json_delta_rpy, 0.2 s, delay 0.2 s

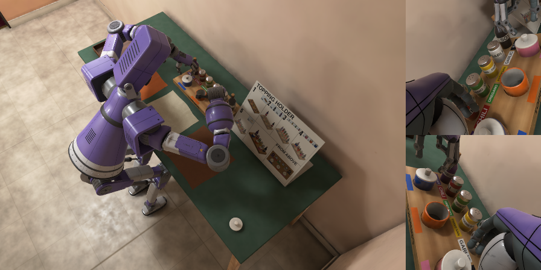R 480 -160 116, 0 -1 -100, 74 67 -1, 40, tips 15 19 124, 24 75 125, 6 75 125, -10 41 66. L 480 99 113, 0 -1 -100, -79 61 0, 48, tips 15 -15 124, 24 -79 125, 6 -79 125, -10 -40 66. Base. Camera -140 -892 1367, 31 42 -85, 80 -60 -1

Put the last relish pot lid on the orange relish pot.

{"right": {"position": {"x": -10.2, "y": -26.6, "z": 0.4}, "rotation": {"roll": 0.1, "pitch": -0.1, "yaw": -4.9}, "grip": 0.43}, "left": {"position": {"x": -4.8, "y": 24.5, "z": 5.8}, "rotation": {"roll": 0.0, "pitch": 0.0, "yaw": -2.8}, "grip": 0.54}}
